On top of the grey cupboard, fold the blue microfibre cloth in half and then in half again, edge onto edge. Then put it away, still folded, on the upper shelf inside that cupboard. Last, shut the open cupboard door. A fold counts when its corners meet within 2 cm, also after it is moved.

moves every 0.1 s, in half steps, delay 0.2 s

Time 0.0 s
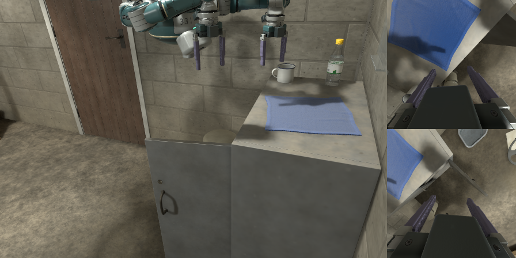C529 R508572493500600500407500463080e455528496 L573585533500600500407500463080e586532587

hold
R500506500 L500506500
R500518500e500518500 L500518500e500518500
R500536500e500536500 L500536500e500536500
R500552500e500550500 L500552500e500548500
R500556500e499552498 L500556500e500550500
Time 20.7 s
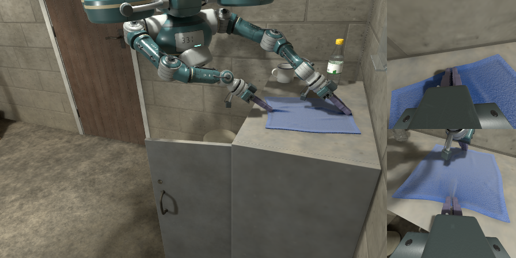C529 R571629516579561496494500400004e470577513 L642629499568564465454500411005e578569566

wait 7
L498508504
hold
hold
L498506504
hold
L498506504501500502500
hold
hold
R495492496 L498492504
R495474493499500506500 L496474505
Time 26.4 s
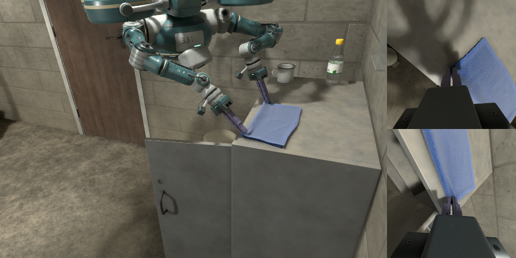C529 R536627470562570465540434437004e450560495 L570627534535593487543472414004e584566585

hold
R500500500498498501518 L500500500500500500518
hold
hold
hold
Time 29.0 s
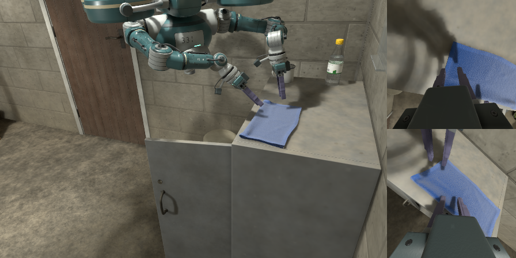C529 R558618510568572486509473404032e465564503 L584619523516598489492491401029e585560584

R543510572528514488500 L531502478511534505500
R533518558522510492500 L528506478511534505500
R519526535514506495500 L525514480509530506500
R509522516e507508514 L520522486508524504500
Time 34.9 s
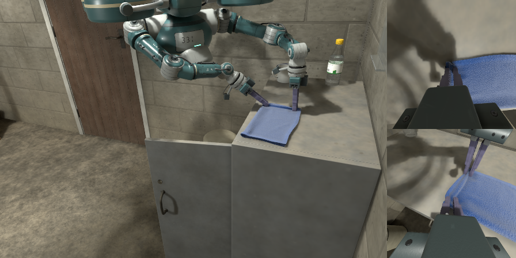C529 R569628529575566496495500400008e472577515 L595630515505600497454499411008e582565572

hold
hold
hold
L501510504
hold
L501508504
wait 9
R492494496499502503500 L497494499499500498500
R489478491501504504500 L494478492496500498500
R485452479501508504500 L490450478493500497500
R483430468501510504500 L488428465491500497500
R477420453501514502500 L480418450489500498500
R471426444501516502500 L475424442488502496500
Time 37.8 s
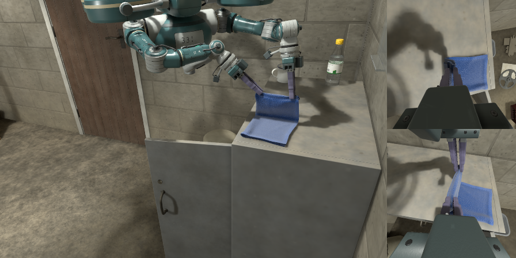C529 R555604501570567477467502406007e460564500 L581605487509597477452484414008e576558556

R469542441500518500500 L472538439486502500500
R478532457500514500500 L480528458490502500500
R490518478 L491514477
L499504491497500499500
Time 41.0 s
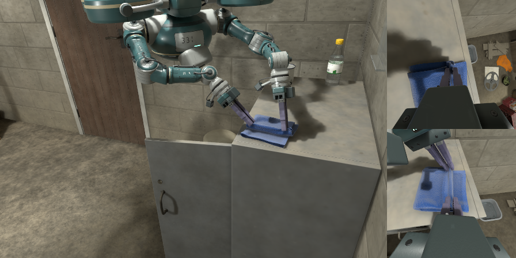C529 R544622476563567460443504418007e451574500 L569623462505590456449465421007e562567544

hold
hold
hold
hold
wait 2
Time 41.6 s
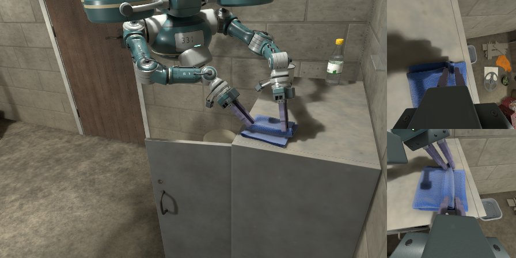C529 R544623476562567460443504418016e451574500 L569623462505590456449464422016e562567544

hold
hold
R500500500
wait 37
R500500500500500500534 L500500500500500500535
R498500497 L497494495499500498500
R494500492 L496486491497500499500
R493500486 L493488486494500499500
R489500481 L489494481493500500500
R482498471 L481498472490500500500
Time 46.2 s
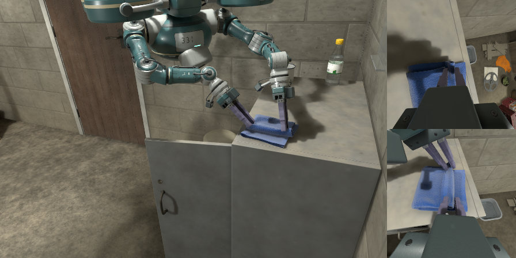C529 R543623476562567460443504418021e451574500 L569622461505589455449464422021e562567544

R477494463 L478494464487500499500
R478476464 L480478468488500496500e492490491
R478458472 L485462479491502497500
R464446479 L490456502495508493500
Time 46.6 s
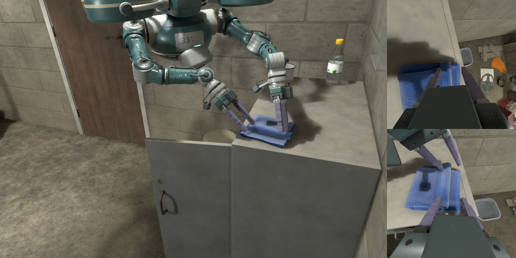C529 R540622471562567460443504418050e448573498 L566621456506586450449459424051e560567542

R440446480 L491462526500514490505
R416456480502504503500 L490478546506520484500
R400468479507506507492e416464488 L487490558506526481508
R394484484514512513500e422460493 L487498562507530478500
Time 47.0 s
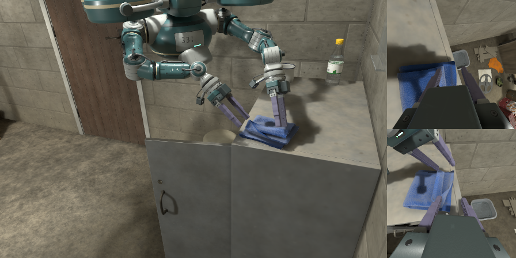C529 R533613466562567460443504418050e440567495 L564614456507584446444459428051e563565544

R393494489521516517486 L487500565507530478503
R395500495524520520500 L486500563510530479500
R396500497525520522485 L486502563510528479504
R394500498526520523500 L487502565508528477500
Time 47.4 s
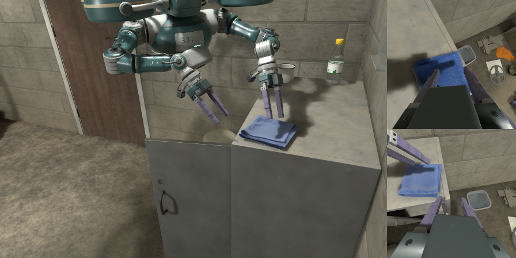C529 R513609462555574461437506422043e425560493 L561612467510585448427471439062e571566552

R392498499526522523494 L488500564507530478503
R394498498526522523500 L487500562508530480500e524488535
R394500498526522523493 L486502561508528480500e520486530
R391498497528522522500 L480514555506524481500
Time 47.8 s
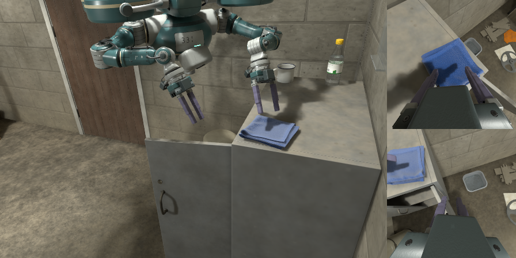C529 R493608462539587468426508433023e416556495 L558612480513586450413485453069e576565559

R392498499528522522494 L473530545505518487500
R392496499526522523500 L471538532504510492500
R395496500525520522497 L476536519
R398496500525520522500 L486522507
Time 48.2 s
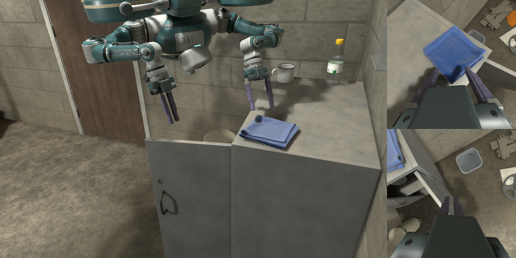C529 R472608461522596480416507446009e409552497 L555614490515586451405498468069e579564564

R402494499524520520495
R420496500520516518500e491488504
R444498500514512513500e496488501 L500500500
R471498500507506507500
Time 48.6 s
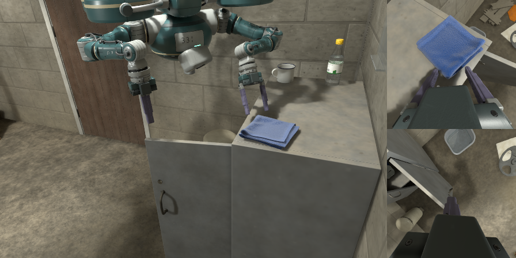C529 R453607461506600494409503458000e405550499 L551619493516586452405500469069e578567564

hold
hold
hold
R506502501497494502500
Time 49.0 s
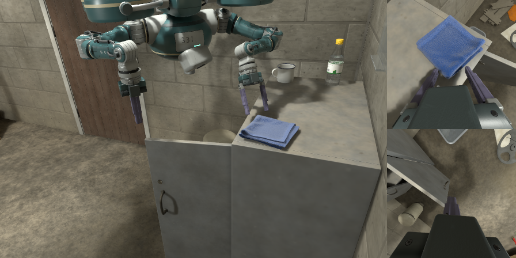C529 R445606461500600501407501463000e405549499 L551619493516586452405500469069e578567564

R513502501492488503510
R524504503487480502507
R533504502484474501508
R537504504481468501500
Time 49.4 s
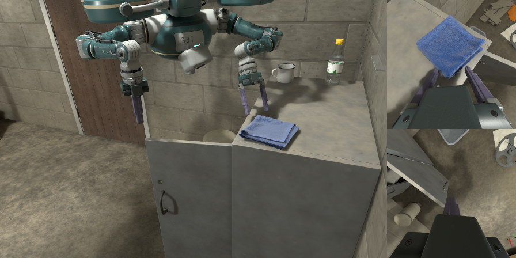C529 R446607461499600497409498459000e405549499 L551619493516586452405500469069e578567564

R539504504481466501506
R541504506480466502500
R541504506480466502500
R541504506482466503500
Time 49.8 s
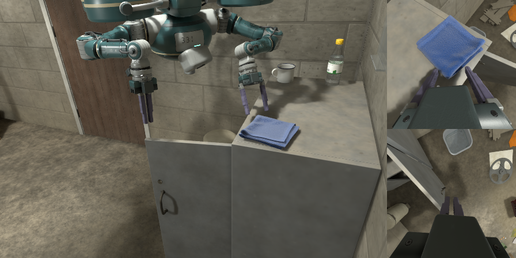C529 R454607462500599485420491441010e405549499 L551619493516586452405500469069e578567564

R539504504482466503504
R539504504480468502500
R541504506480468502503
R543504506481466501500
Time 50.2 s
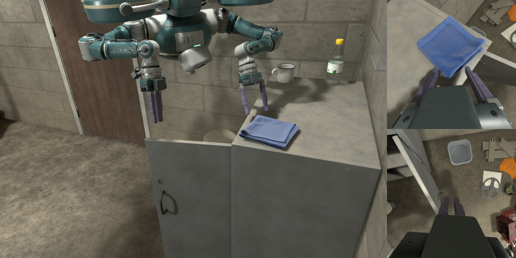C529 R461608463503596472435481427014e407550498 L551619493516586452405500469069e578567564

R542502505481466501503
R541502506480466502500
R541504506481468504500
R543504506481466504500
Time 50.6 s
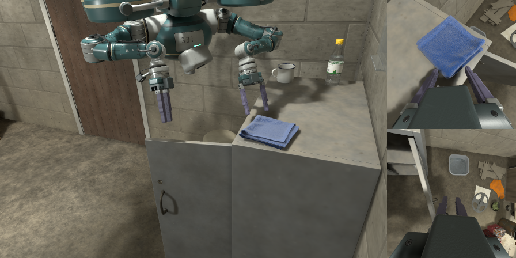C529 R469609464510592461453470417020e409551497 L551619493516586452405500469069e578567564

R542502505481466501505
R542502508481466501500e509500496
R542502508481468501503
R543502506480466502500
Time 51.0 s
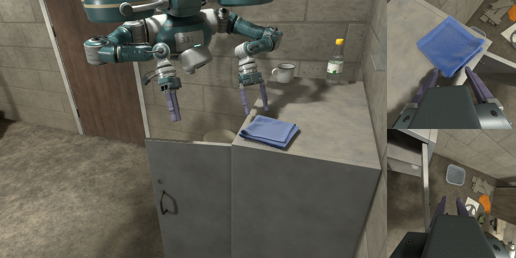C529 R478609466518586452473458414025e411553496 L551619493516586452405500469069e578567564

R542502508480466502500
R542502508480466502500
R543502509482468503505
R543502509481468501500
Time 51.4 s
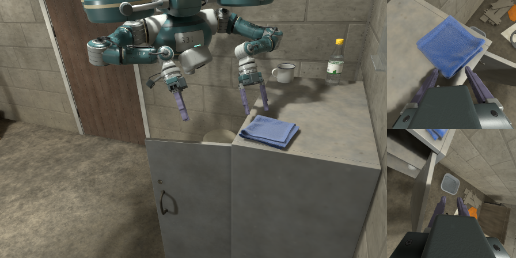C529 R486610467528579446493446416028e414554495 L551619493516586452405500469069e578567564

R543502509480468502500
R543504509480466502500
R547504509481466504503
R551510504482468503500
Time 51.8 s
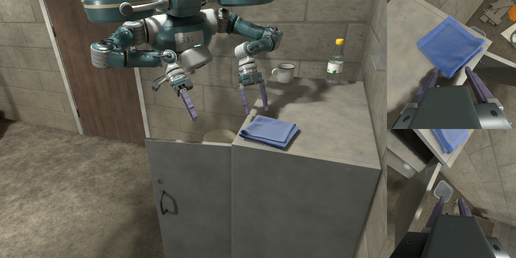C529 R494610469539573444511435425033e416556495 L551619493516586452405500469069e578567564

R559518501481468501500
R565524499481468501500
R568528497482468503500e543516495
R571528494482470503500e548514496
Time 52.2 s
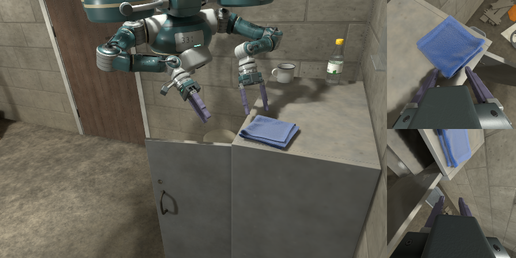C529 R505613469550566445527427437036e421558494 L551619493516586452405500469069e578567564

R570528495481470501500e548516499
R569528498481470501500e547520501
R565526496484472501500
R551522496487478502500
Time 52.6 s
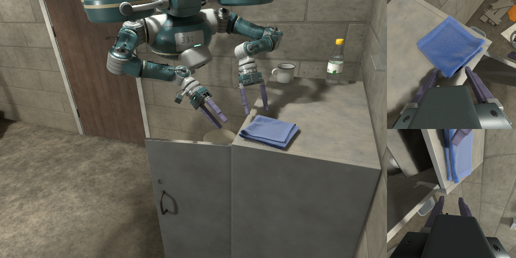C529 R518618469561560448540421454036e430562493 L551619493516586452405500469069e578567564

R538516498491484501500
R519508499496490501500
hold
R500500500
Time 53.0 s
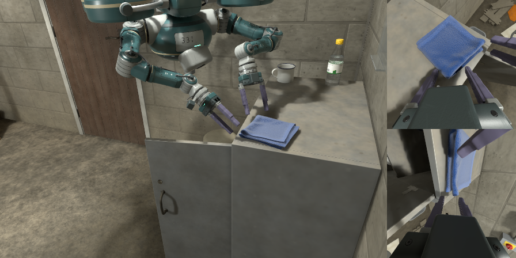C529 R528622468567557452546418467036e437565494 L551619493516586452405500469069e578567564

hold
hold
R503502498492498496500
R508502497483496493495
R512504496475494488500
